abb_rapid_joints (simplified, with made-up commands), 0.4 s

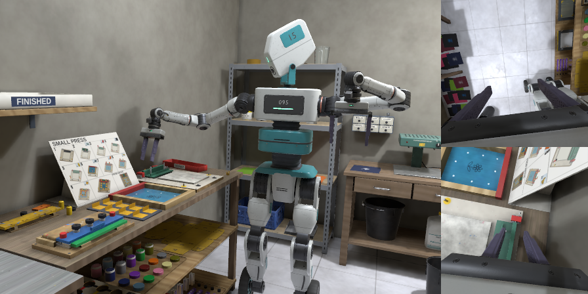R joints -34 59 55 82 -108 84 -32, 308 -698 896, 35 -3 -94, -2 -100 2, 50. L joints 112 70 -91 114 -75 105 -134, 380 331 1079, 0 0 -100, 0 -100 0, 128. Torso joints 385. Base. Camera 1981 373 1275, -92 -35 -15, -36 93 3
T_ROB_R: MoveAbsJ [-34.2,59.4,55.4,82.3,-107.8,83.9,-31.6], v10, fine, tool0;
T_ROB_R: g_MoveTo 50.0;
T_ROB_L: MoveAbsJ [111.9,69.9,-90.8,114.2,-74.7,104.7,-133.8], v10, fine, tool0;
T_ROB_L: g_MoveTo 128.0;
Set_torso [385.4];
Set_base [0.0,0.0,0.0];

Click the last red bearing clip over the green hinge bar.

T_ROB_R: MoveAbsJ [-46.5,50.0,70.3,90.2,-110.5,90.2,-49.9], v300, fine, tool0;
T_ROB_R: g_MoveTo 53.0;
T_ROB_L: MoveAbsJ [111.9,69.9,-90.9,114.2,-74.8,104.7,-133.8], v10, fine, tool0;
